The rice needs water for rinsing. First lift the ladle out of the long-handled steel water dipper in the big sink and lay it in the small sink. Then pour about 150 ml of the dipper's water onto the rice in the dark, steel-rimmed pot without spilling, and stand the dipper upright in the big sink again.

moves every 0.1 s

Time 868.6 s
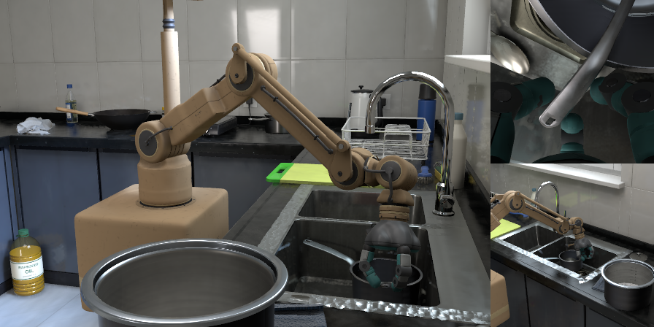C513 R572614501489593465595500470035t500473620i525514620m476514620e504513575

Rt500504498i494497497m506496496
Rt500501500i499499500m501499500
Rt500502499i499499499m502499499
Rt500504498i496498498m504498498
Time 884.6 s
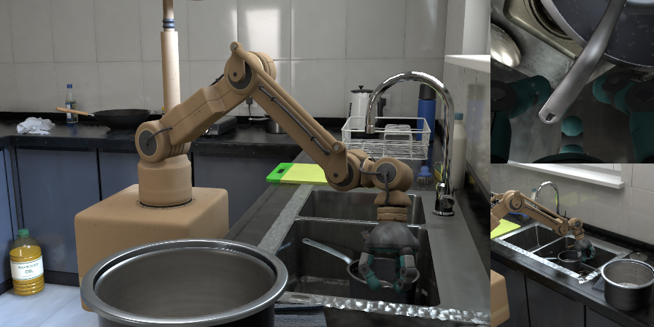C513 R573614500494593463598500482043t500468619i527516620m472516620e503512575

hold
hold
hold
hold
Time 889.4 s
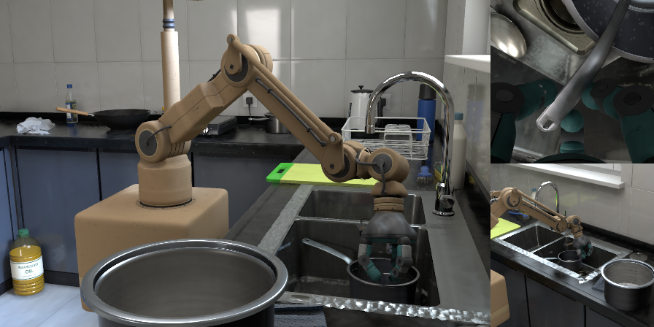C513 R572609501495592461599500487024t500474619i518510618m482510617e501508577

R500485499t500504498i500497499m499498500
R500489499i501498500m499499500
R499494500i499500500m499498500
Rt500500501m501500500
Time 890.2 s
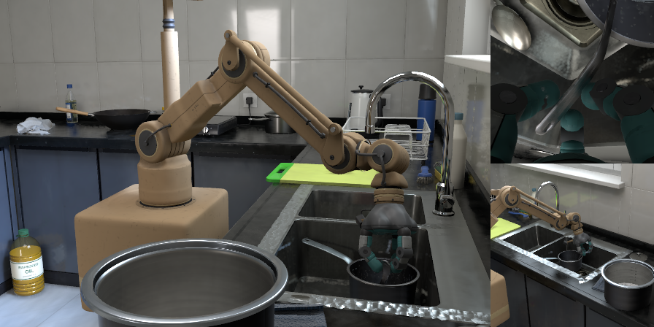C513 R572605501495592461599500487022t500476619i518510617m482510618e500505577

Rt500513492i485491489m515491488
R500499500t500519486i478487478m522487477
hold
Rt500512491i487492486m511493488
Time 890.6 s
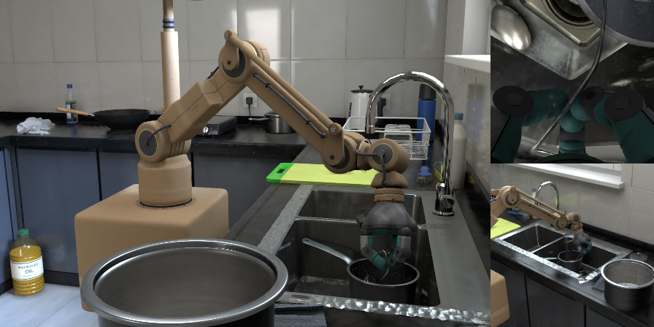C513 R572605501495592461599500487001t500486613i508505611m493504610e500505578

hold
hold
R500498501
R500495501
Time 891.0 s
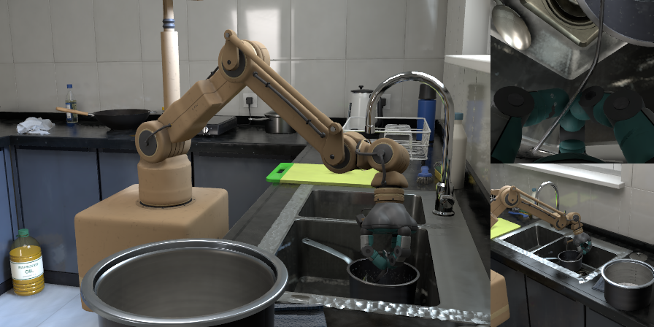C513 R572604501495592461599500487000t500486614i508505611m493504610e500505578

R500490503t500511491m512493487
R500486504
R500484505i487492485
R500483505
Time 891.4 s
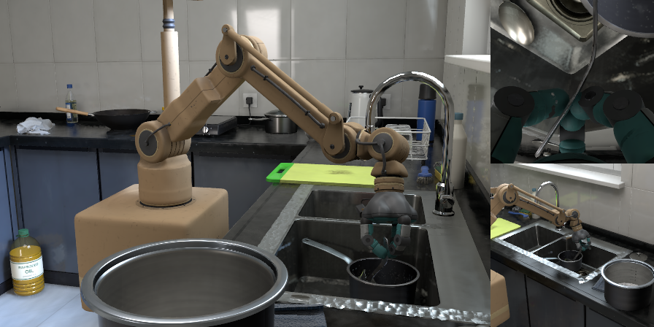C513 R572598502495592461599500487000t500486614i508505612m493504611e498502579

R501482505
R501481505
R500482505
R500482505
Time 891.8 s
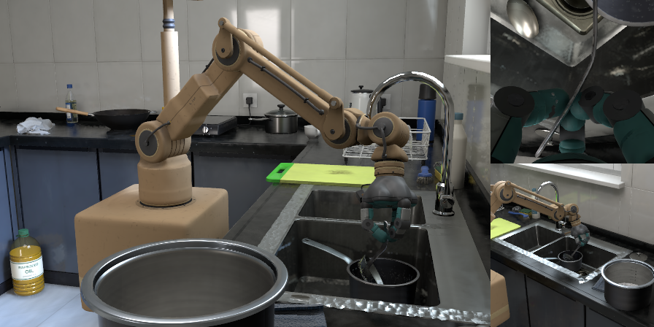C513 R572591505495592461599500487000t500486614i508505612m493504611e496498582

R500484505
R501485504
R501489503
R500493502
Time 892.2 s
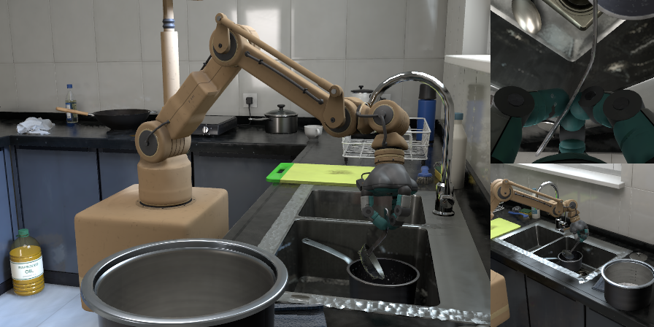C513 R573585506495592461599500487000t500486614i508505612m493504611e494496584

hold
hold
hold
R499496501
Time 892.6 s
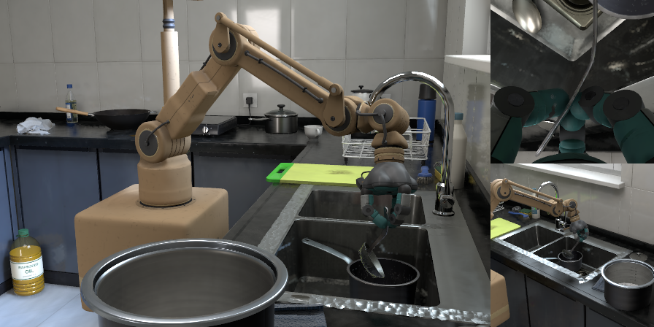C513 R573585506495592461599500487000t500486614i508505612m493504611e494495584

R499492501
R498485502500501500500
R498479503
R497472505500502500500
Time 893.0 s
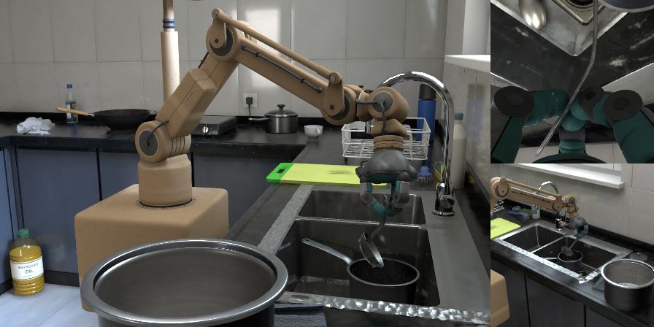C513 R572577507494592461599500486000t500486614i508505612m493504611e492493586

R495466506501503500500
R494460508501503500500
R492458510500503500500
R488461517500503500500
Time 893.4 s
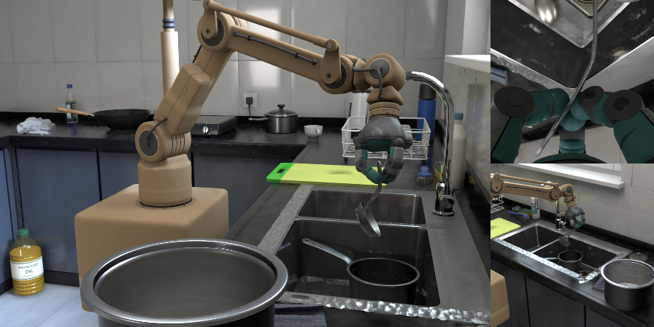C513 R569560511492592462598500481000t500486614i508505612m493504611e487487590

R483467524500504500500
R479476531500505500500
R476484536500505500500
R474492538500505500500
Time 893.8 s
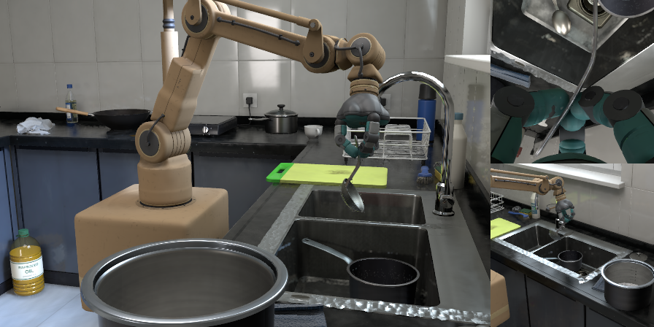C513 R559551525490592462597500474000t500486614i508505612m493504611e476478600

R473497539500505500500
R474500541500505500500
R476501543501505501500
R482501545501505501500
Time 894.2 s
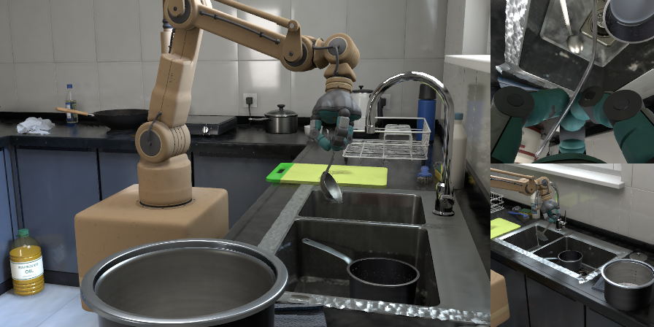C513 R548551543487592463594500467000t500486614i508505612m493504611e464472609

R487501546501504500500
R494502548501503500500
R499502549
R506503548
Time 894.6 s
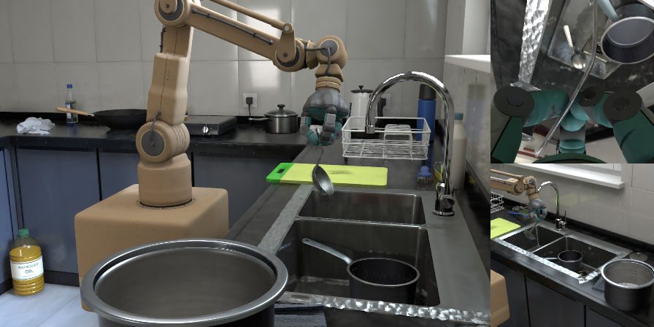C513 R546552564486592463593500464000t500486614i508505612m493504611e456470616

R510503548
R513504547
R514505547
R514509545
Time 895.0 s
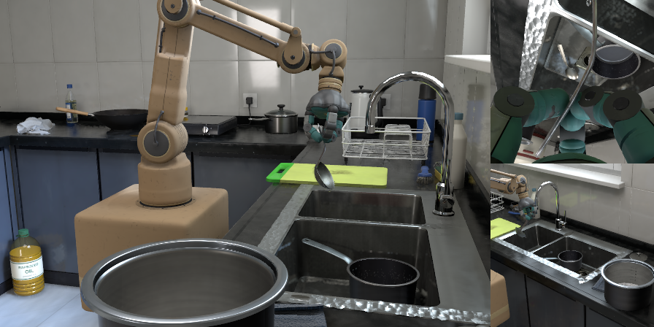C513 R551554584486592463593500464000t500486614i508505612m493504611e457470619

R514515541
R513525532
R511533523
R509537513
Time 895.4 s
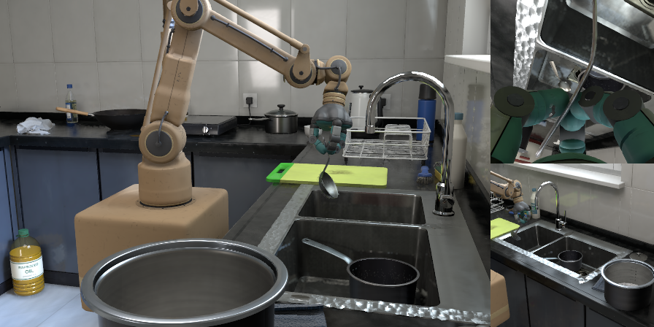C513 R555566597486592463593500464000t500486614i508505612m493504611e465472620

R507538506
R506538502
R506538501
R507535501
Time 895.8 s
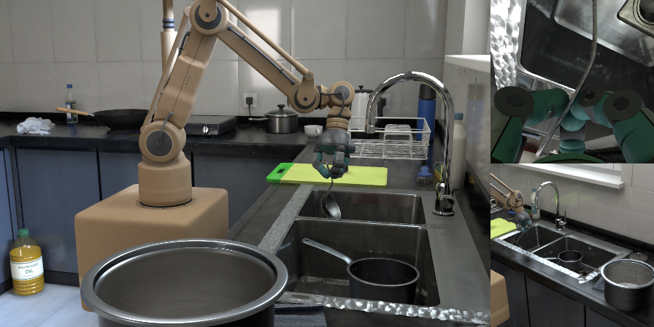C513 R558583598486592463593500464000t500486614i508505612m493504611e477476620

R508532500
R507527500
R507521500
R505514500
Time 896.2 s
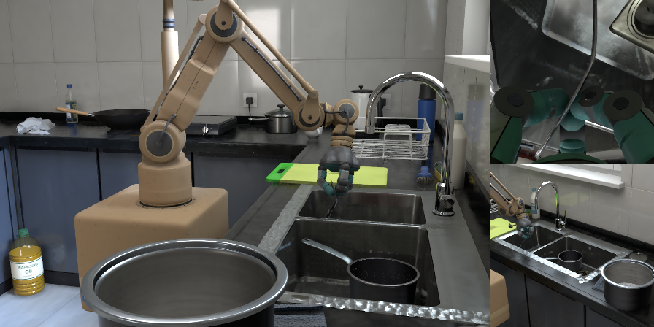C513 R562594598486592463593500464000t500486614i508505612m493504611e487481620

R503508500
R501503500
hold
hold
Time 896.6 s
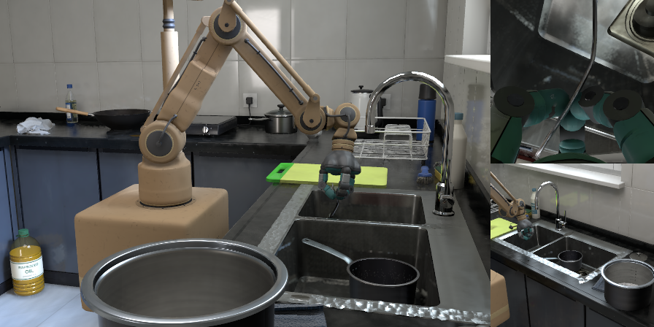C513 R562596598486592464593500464000t500486614i508505612m493504611e489482620

hold
hold
R500503499
R501507499
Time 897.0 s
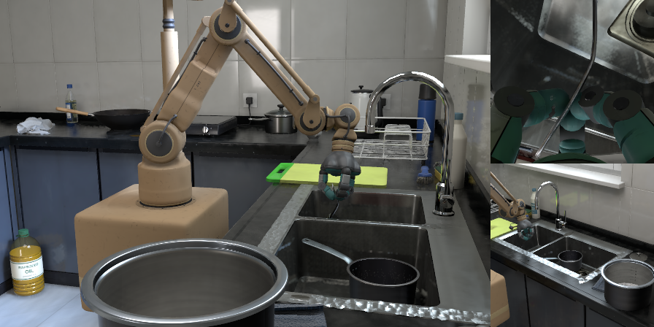C513 R562597598486592464593500464000t500486614i508505612m493504611e490483620

R502512499
R503516498
R504519494501498498500
R505520488503495496500
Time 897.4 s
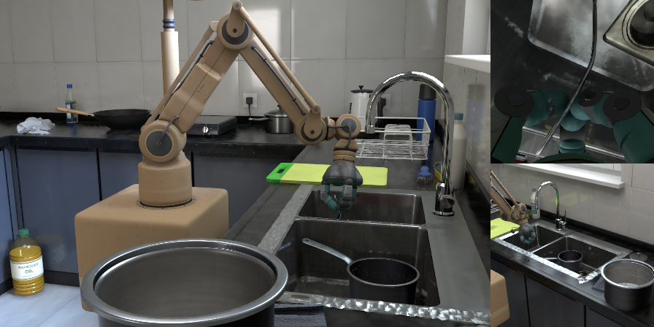C513 R564604596488593464594499466000t500486614i508505612m493504611e495486619

R505520484504493495500
R505519483504492495500
R506518484504492494500
R508517487504492494500
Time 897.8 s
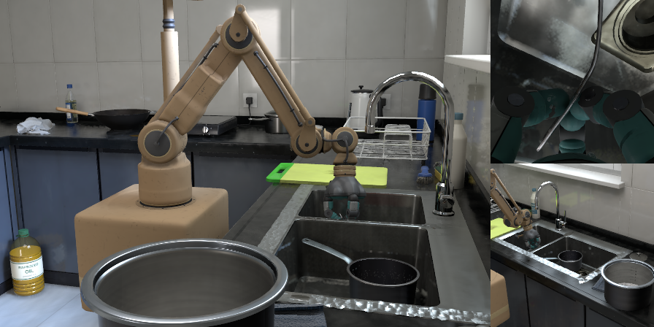C513 R567613589500595470597492477000t500486614i508505611m493504611e498489615

R509516490503492494500
R510515491503492494500
R510514493504491493500
R511514493504491493500
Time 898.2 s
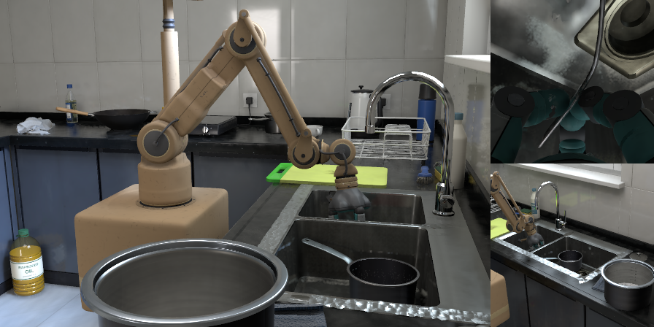C513 R571619585513596476598484489000t500486614i508505611m493504611e501492610

R512514495505492494500
R512514497505492495500
R512513498505492494500
R513513499505492494500
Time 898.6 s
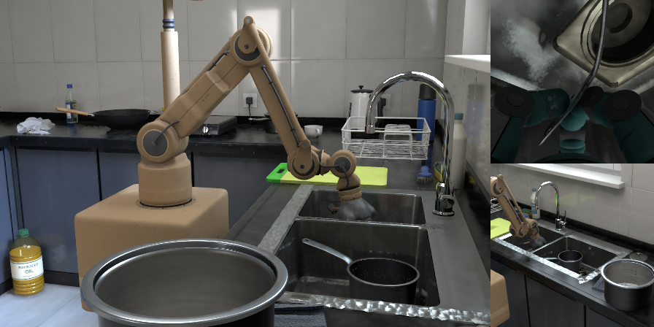C513 R577625584523596486597476499000t500486614i508505611m493504611e505496606

R512512500505493495500
R511512501505494495500
R510511502505494496500
R510510502504495497500
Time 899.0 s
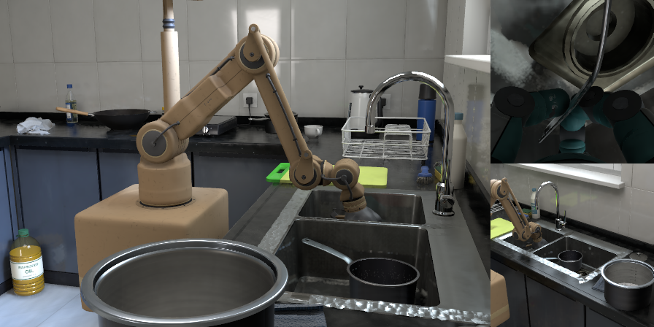C513 R582631585530595496595470507000t500486614i508505611m493504611e509501603

R509509503504495497500
R508509503504495497500
R506507502504496498500
R504504501
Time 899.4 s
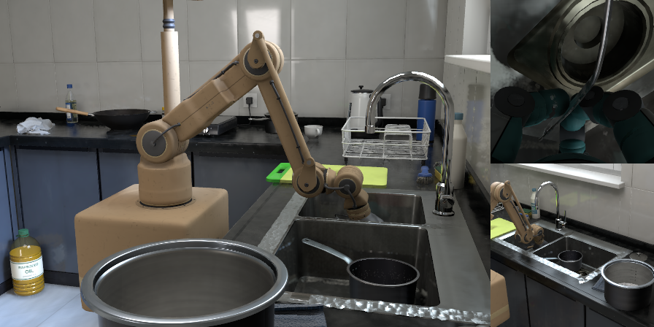C513 R585634586534594503594466511000t500486614i508505611m493504611e511505601

R502502500501499499500
hold
R500500500500500500500
R500499500
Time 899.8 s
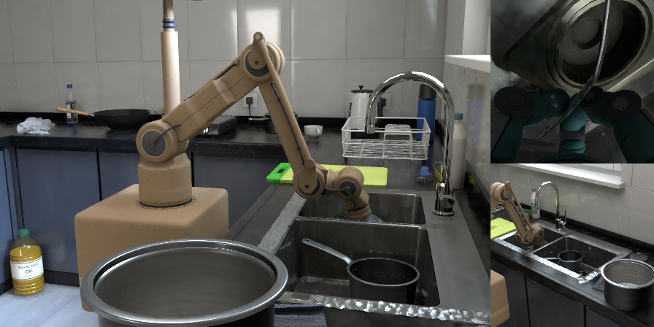C513 R585635586534594504593466511000t500486614i508505611m493504611e512506600

Rt500508494i490494489m509495490
Rt500503498i496498497m504498497
Rt500499500i500500499m500500499
Ri501500500m499500500
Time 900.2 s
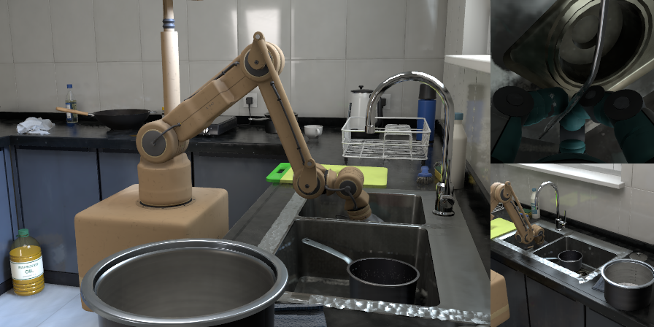C513 R585635586534594504593466511003t500484615i509505612m492504611e512506600

Rt500500499
Rt500500499i500500499m499500500
Rt500498499i502501499m498501500
Rt500491501i508505502m491505503
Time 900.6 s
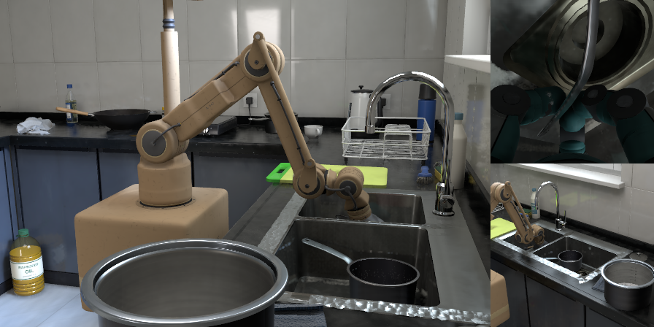C513 R585635586534594504593466511006t500482614i511506612m491505611e512506600

Rt500487503i511507505m485509506
Rt500488504i512507506m484509507
Rt500492504i510506505m488507506
Rt500497503
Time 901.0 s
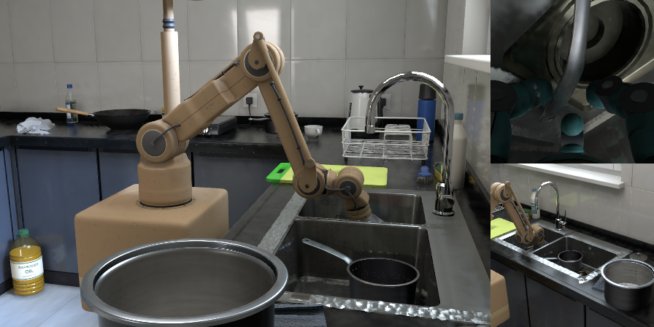C513 R585635586534594504593466511035t500469619i523513618m476514618e512506600

Rt500500501i504502502m497502502
R500498500
R500497500t500501500i502501501
R499496500
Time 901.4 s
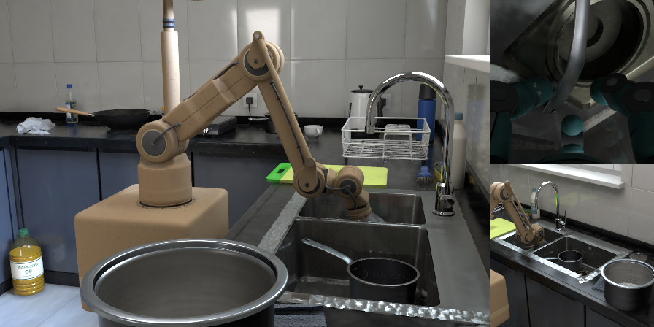C513 R585634586534594504593466511039t500470619i525515619m474515620e512505600

R499497500
R500498500
hold
hold
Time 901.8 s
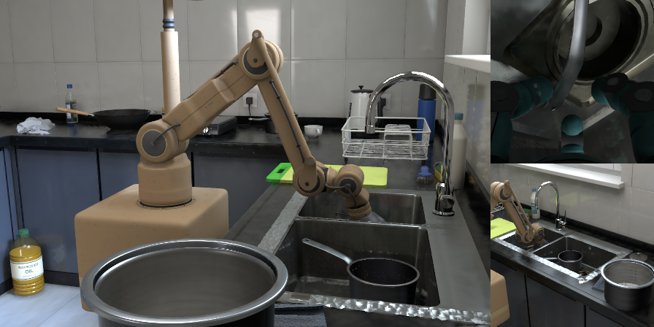C513 R585633586534594504593466511039t500470620i526515619m474515620e511505600

hold
R498494500t500496500i503502500m497502500
R495488500t500493500i506504500m494504500
R492479499t500490500i508505500m492505500
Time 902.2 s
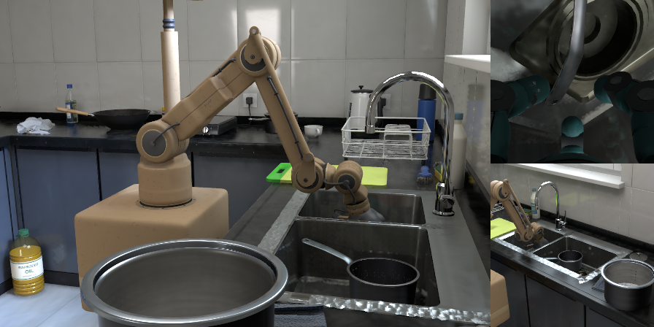C513 R584630586534594504593466511047t500466620i529517619m471517619e509503601

R489471499t500493500m493504500
R486465499499498500500
R483462500498495501500
R478461501496490501500
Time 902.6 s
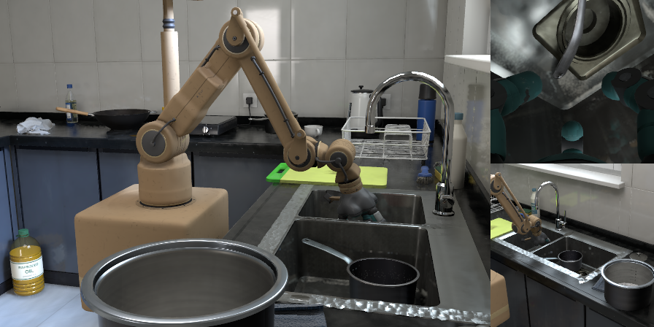C513 R577614585533594504593467517058t500460620i534520619m466520620e499491603

R475460502494486501500
R473461502493483502500
R473462502493482503500
R475464501493482502500
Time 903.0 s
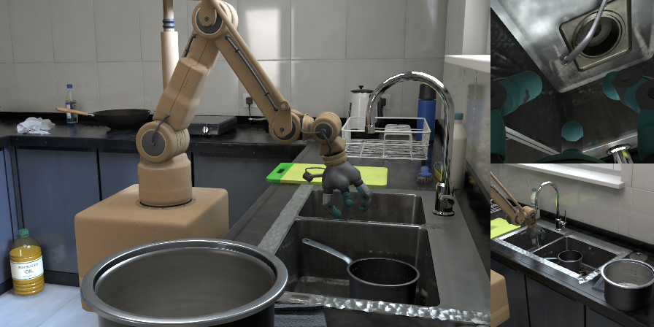C513 R566597586529596502586473543059t500460620i534520619m465520620e481479608

R477468499493483502500
R482475495493483502500
R488482492493482502500
R493489489493482503500
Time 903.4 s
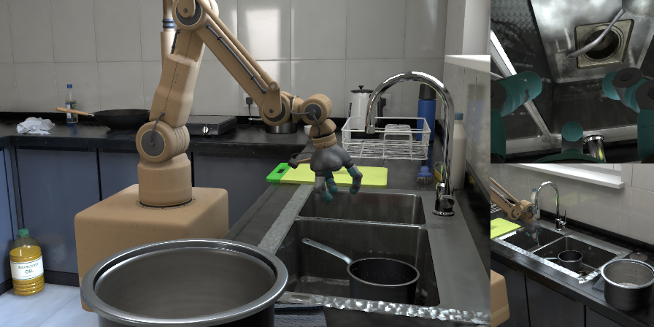C513 R559588583526597499572481566059t500460620i534520619m465520620e468473612

R497495486493483503500
R499498484493483502500
R500499484493482502500
R500500485493482503500
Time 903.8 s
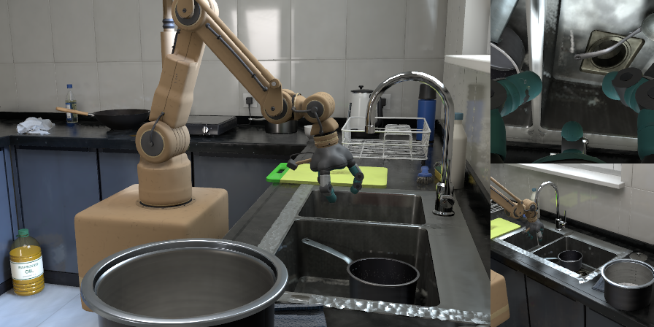C513 R559587577523597496552491585059t500460620i534520619m465520620e468473611

R500500484493483503500
R500500483493483502500
R499500484493483502500
R499500484493483502500
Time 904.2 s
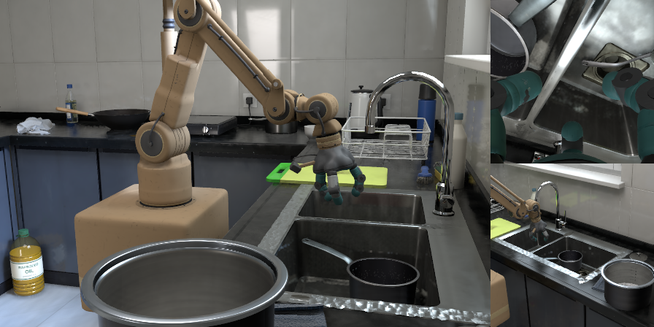C513 R559587570521597491529502596059t500460620i534520619m465520620e470474609

R500499484493483502500
R500499484493483502500
R500500484493483503500
R500500484493483503500
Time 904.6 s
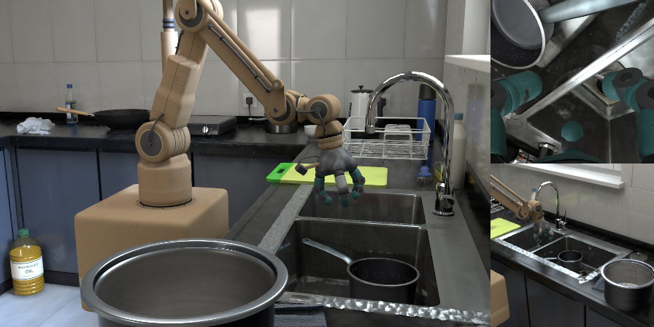C513 R559587562520597487502513599059t500460620i534520619m465520620e471475607

R500500484493482502500
R499499484493482502500
R499500484493483502500
R500501484493483502500
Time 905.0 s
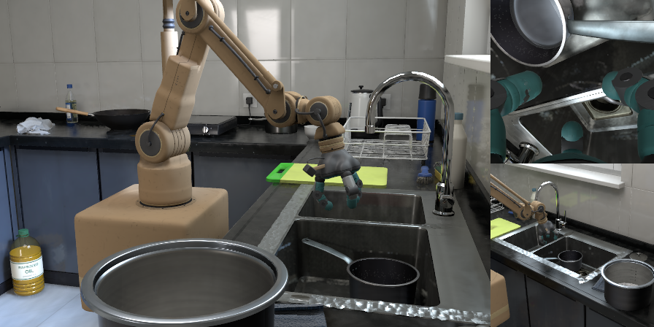C513 R559587555522596483476523594059t500460620i534520619m465520620e472476605

R501502484493483502500
R502506484493483503500
R502511484493483503500
R504518484493483502500
